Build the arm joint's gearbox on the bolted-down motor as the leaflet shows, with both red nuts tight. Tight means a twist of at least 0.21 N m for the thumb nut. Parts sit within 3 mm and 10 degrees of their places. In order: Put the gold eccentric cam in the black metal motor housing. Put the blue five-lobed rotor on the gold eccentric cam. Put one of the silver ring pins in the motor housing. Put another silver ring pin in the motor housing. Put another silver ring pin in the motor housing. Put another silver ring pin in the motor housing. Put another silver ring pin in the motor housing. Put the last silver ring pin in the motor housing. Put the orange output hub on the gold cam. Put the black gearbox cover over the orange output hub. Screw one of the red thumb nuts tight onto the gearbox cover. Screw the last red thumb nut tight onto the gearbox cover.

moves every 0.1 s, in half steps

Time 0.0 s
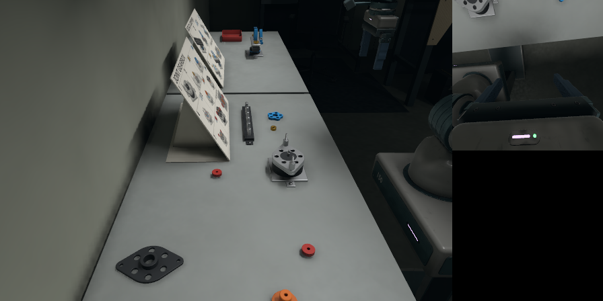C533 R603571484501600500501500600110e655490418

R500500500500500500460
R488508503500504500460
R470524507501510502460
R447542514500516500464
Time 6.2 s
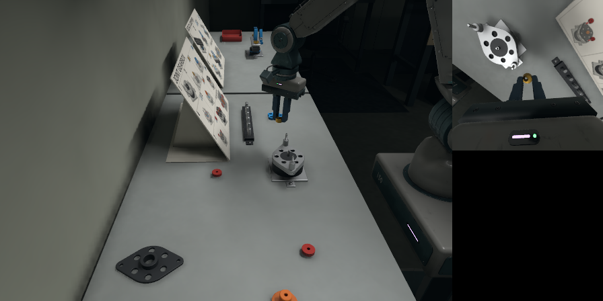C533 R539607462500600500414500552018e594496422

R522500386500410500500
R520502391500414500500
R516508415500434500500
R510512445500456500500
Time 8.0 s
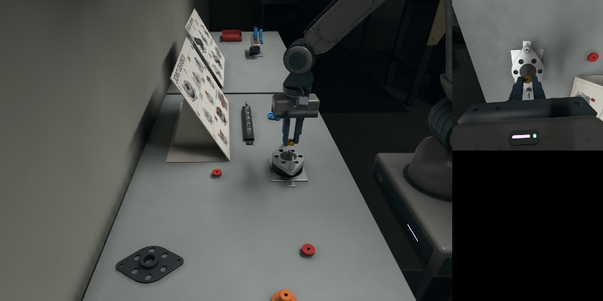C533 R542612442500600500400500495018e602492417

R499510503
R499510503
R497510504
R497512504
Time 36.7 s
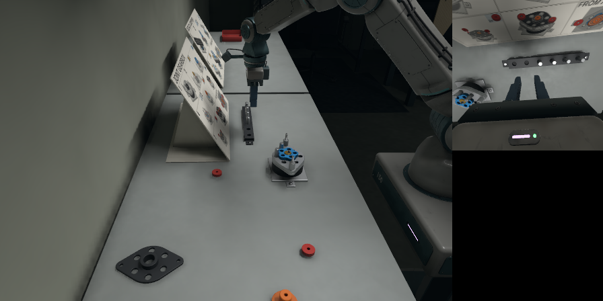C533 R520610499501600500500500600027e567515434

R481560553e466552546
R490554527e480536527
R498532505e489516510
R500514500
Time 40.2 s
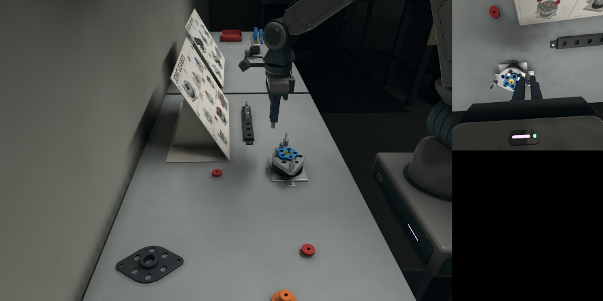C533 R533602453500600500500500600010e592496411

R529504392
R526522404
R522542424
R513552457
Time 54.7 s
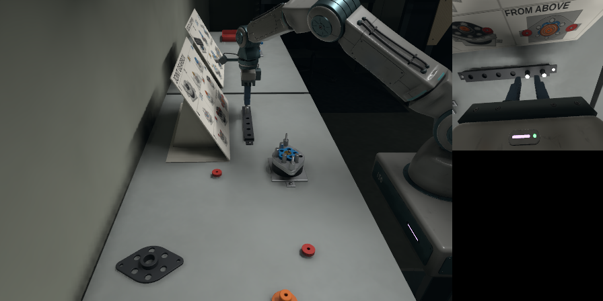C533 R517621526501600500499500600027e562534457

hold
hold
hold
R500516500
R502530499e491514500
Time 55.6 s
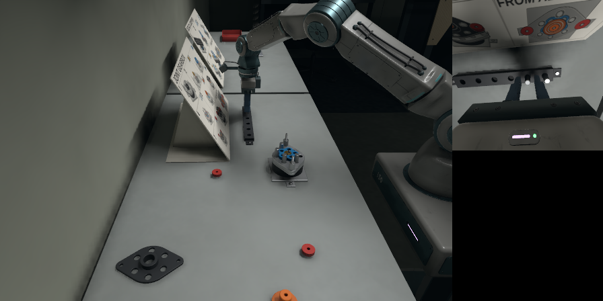C533 R517628526500600500499500600027e560537457

R500502500
R500502500500500500473
hold
hold
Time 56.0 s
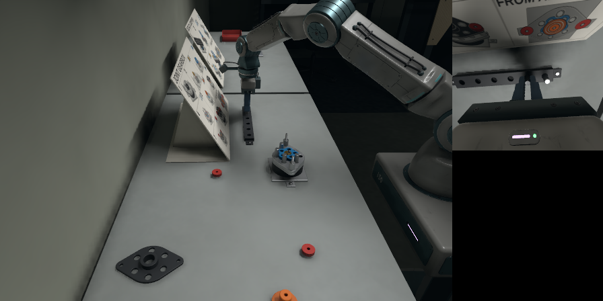C533 R517629526500600500499500600010e560537457

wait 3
R502476499
R502448499
R501416497
R503402492
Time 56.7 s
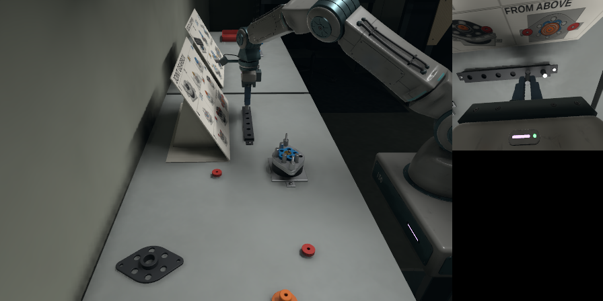C533 R518620526500600500499500600010e562533456

R510402469
R520416442
R527446417e527426426
R534474403
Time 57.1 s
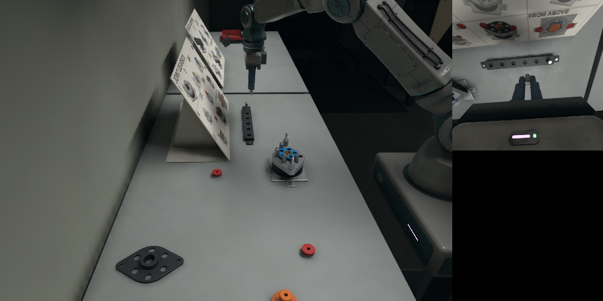C533 R521603516500600500500500600010e568519446

R538492396
R539496394
R539498394
R539500394
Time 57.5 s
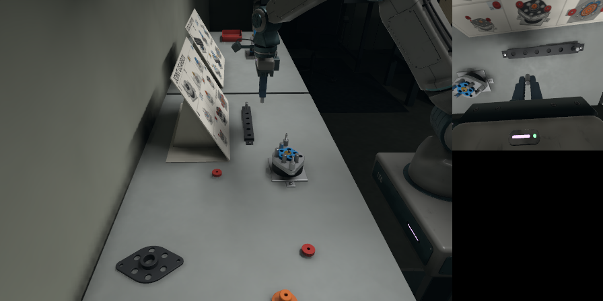C533 R529602495500600500500500600010e577506431

R539500394
R539500394
R537500395
R537498395e563466451
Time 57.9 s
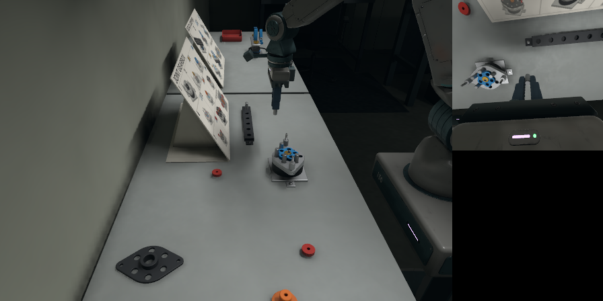C533 R537602474500600500500500600010e589497420

R537498395
R538502396
R534522411
R525544431
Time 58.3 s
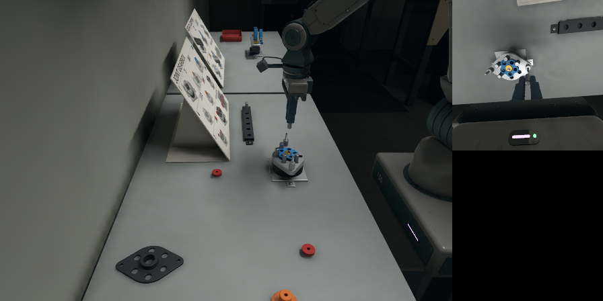C533 R544604453499600500500500600010e602492413

R513554461
R505548487
R502528499
hold
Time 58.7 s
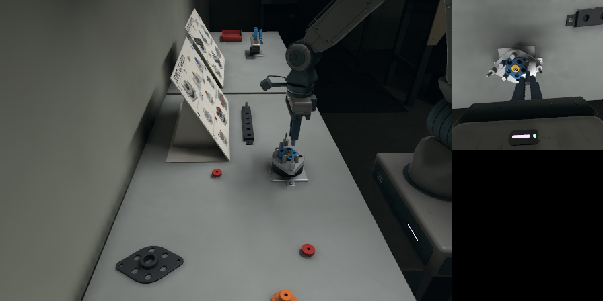C533 R546613448500600500500500600010e598493412

hold
hold
hold
R500502500
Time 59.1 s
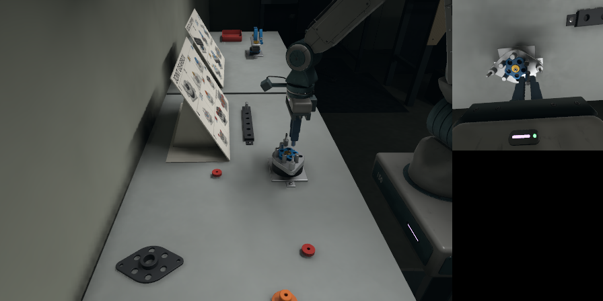C533 R546613448500600500500500600010e598493412

R501506502
R501512502502500499500
R501512502
R500512500
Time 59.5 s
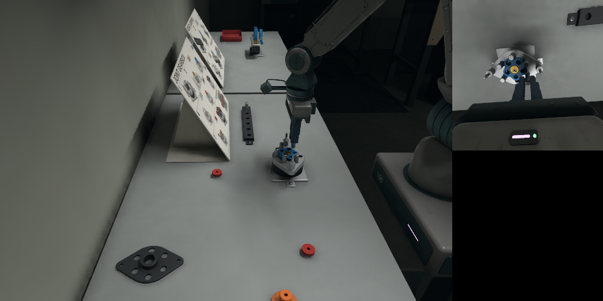C533 R546615449500600501500499600010e597494412

R500510500
R500512500
R500512500
R500512500
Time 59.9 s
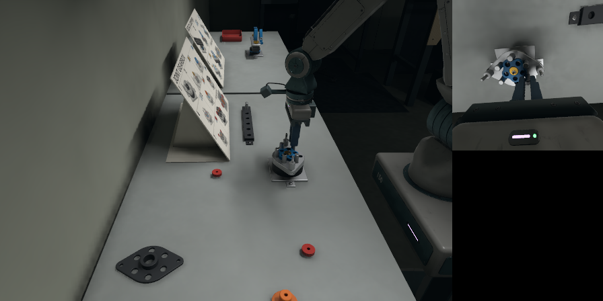C533 R546618449500600501499499600010e595495412

R500510500
R500512500
R500512500
R500510500
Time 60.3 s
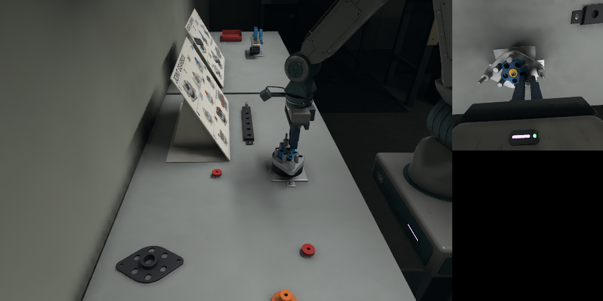C533 R546620448500600501499499600010e593495413

hold
hold
R500500500
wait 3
R500500500500500500510
hold
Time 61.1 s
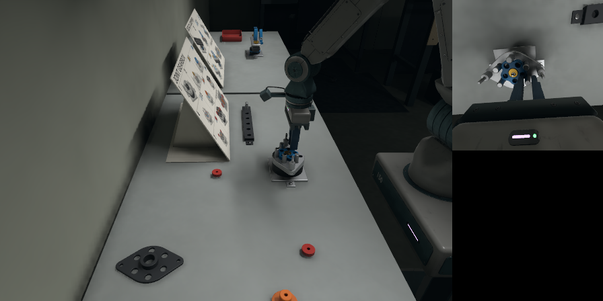C533 R546620449500600501499499600020e593495413

hold
hold
R500492500
R500472500
R498450510
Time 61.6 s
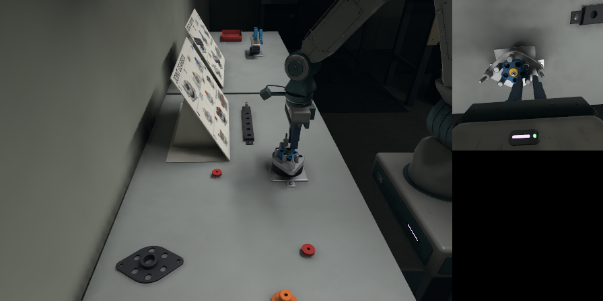C533 R546618448500600500500500600020e595495412

R490440531
R480446558500500500507
R473470583
R469492598
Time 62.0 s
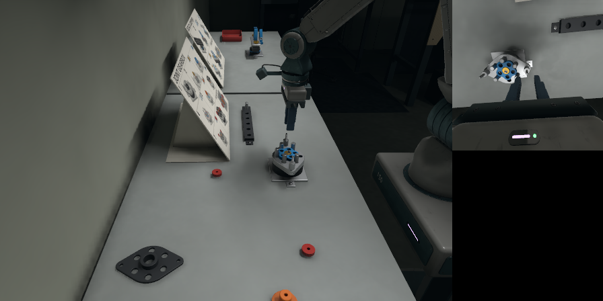C533 R543607459500600501500499600027e596494415

R465502605
R466500606
R467500606
R466500606
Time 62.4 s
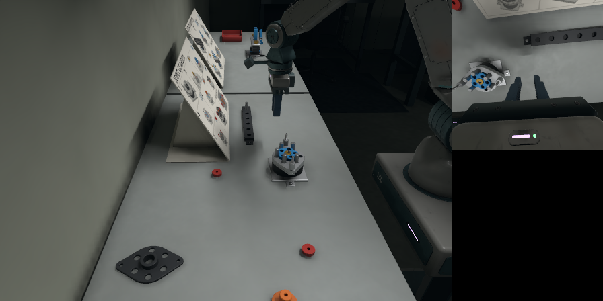C533 R536607480501600500500500600027e584501424

R466502606e446546554
R466500606e449548557
R467500606e456552562
R467500606e461554569
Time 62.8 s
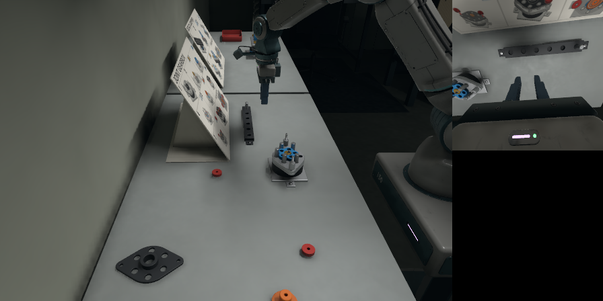C533 R529607501501600500499500600027e573511436

R467502606e465560571
R465502605499500503500e469566576
R467508604
R469520600
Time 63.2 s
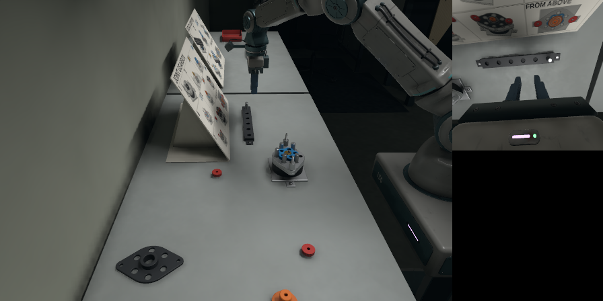C533 R522608522500600500499500600027e567524451

R473544585
R479560565
R488558536
R494542516
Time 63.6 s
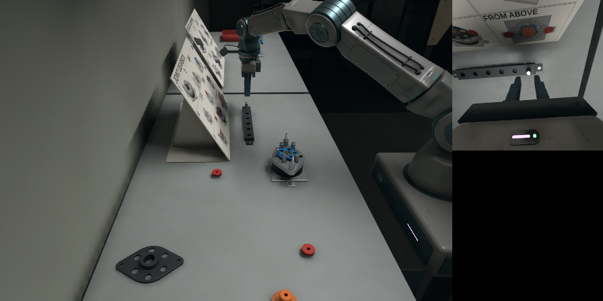C533 R518618536501600499499501600027e563540464

R496520502
hold
hold
hold
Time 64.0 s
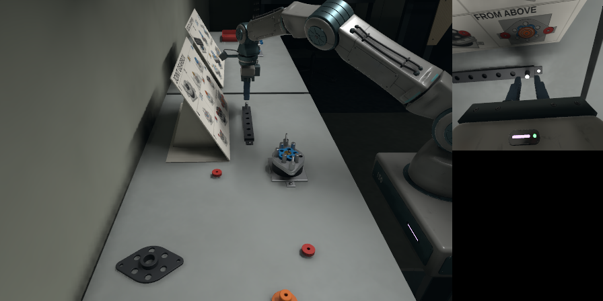C533 R517621536500600500499500600027e563541464

hold
R502516499
R504530498
R501538497
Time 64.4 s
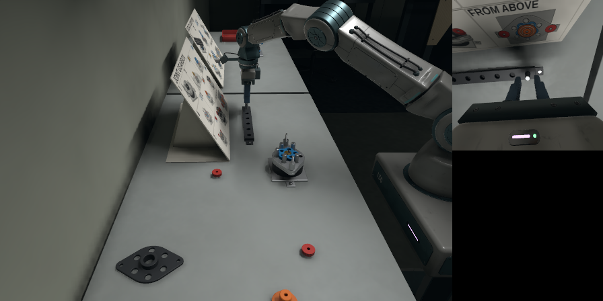C533 R517625536500600500499500600027e563541464

R500532500
R502520499
R503510501
R500502500
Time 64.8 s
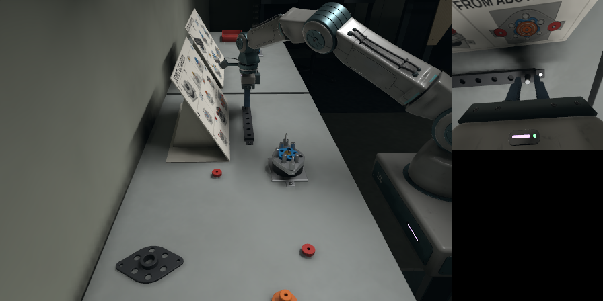C533 R518628536500600500499500600027e562543465

hold
R500500500500500500473
R500500500
hold
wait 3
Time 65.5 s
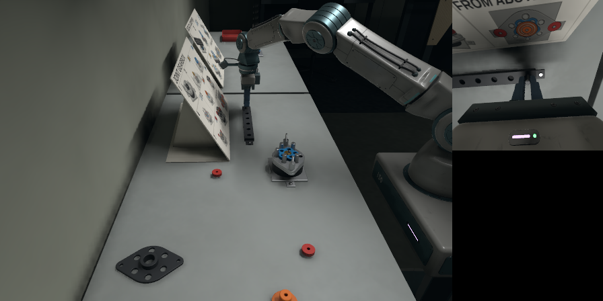C533 R517628536500600500499500600010e562543465

hold
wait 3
R500474500
R500444500
R503410496
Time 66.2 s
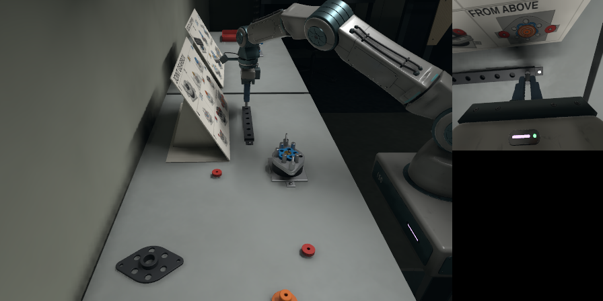C533 R517621536500600500499500600010e563541464

R505398487
R513402461e514434454
R522420433
R529452407
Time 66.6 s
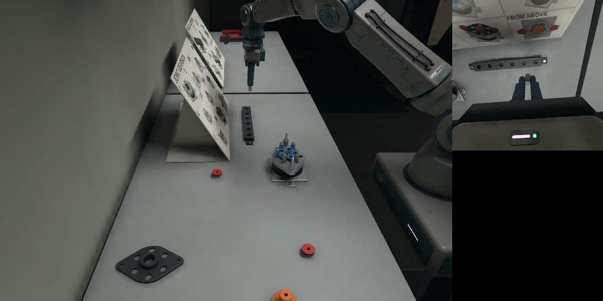C533 R521603527499600500500500600010e566528456

R535478395
R537496390
R536498388
R538500387501500497500
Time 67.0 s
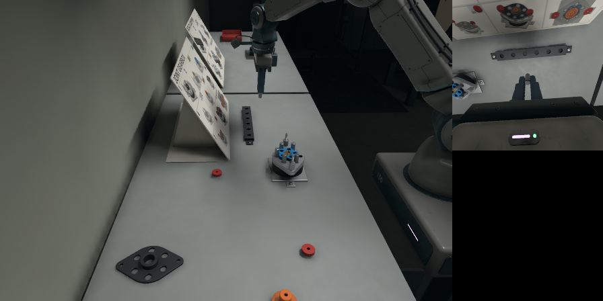C533 R528602505499600500500500600010e573512439

R538500387
R538498387
R537498390e554454435
R537498390e557458438
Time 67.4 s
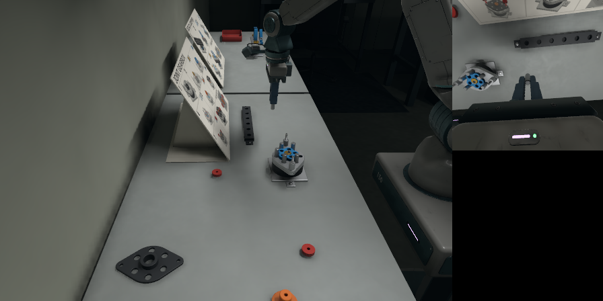C533 R536602483500600501500499600010e584501425

R536500388
R538500387
R539500389
R539498389
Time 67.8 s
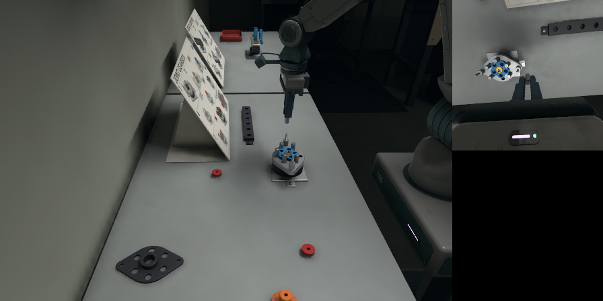C533 R544602460500600501500499600010e598493416

R538502392
R532520403
R525542422
R515552456
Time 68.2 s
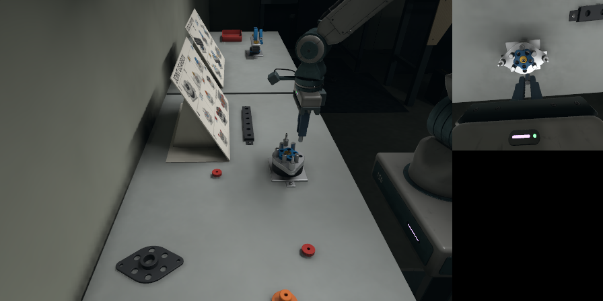C533 R550608442500600501500499600010e609490413

R508548483
R502530499
hold
hold
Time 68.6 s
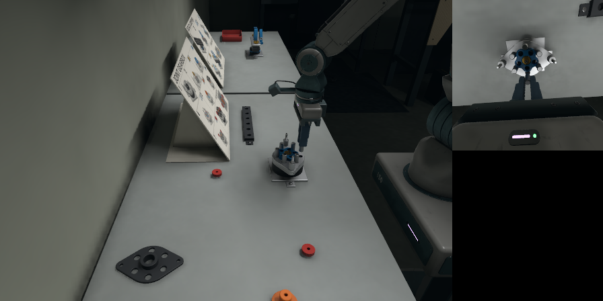C533 R551613441500600500500500600010e604491412

hold
R500502500
R498508501
R498512501
